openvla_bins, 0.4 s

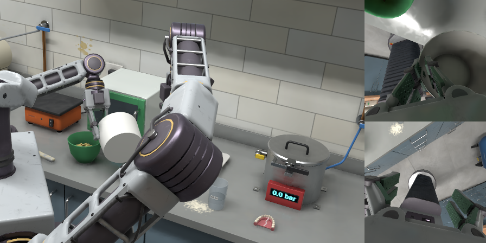R -9 34 1191, -8 91 41, 35 41 -84, 112. L -270 42 1679, 13 98 -14, 93 -7 36, 10. Camera 929, 8 -91 -42

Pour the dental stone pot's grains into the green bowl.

128 128 128 128 128 128 255 148 140 111 181 120 147 1
